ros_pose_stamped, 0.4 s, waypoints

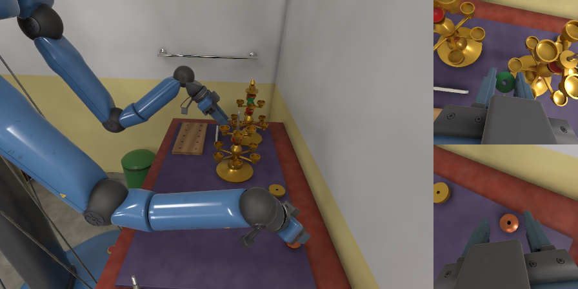R 724 -341 84, 63 24 -74, 35 -93 0, 58. L 644 113 180, 64 -18 -75, -28 -96 -1, 33. Base. Camera 430 -691 596, 19 82 -54, 98 -21 2
right_pose: {position: {x: 0.7239, y: -0.3407, z: 0.0839}, orientation: {x: -0.917, y: -0.168, z: -0.355, w: 0.065}}
right_gripper: {position: 0.0584}
left_pose: {position: {x: 0.6442, y: 0.1133, z: 0.1796}, orientation: {x: 0.925, y: -0.133, z: 0.353, w: 0.046}}
left_gripper: {position: 0.0325}
base: {forward: 0.0000, left: 0.0000, turn_left: 0.000}

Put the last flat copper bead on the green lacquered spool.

right_pose: {position: {x: 0.7237, y: -0.3407, z: 0.0841}, orientation: {x: -0.917, y: -0.168, z: -0.355, w: 0.065}}
left_pose: {position: {x: 0.6587, y: 0.0376, z: 0.3008}, orientation: {x: 0.924, y: -0.134, z: 0.355, w: 0.049}}
left_gripper: {position: 0.0000}
base: {forward: -0.0001, left: -0.0001, turn_left: 0.000}
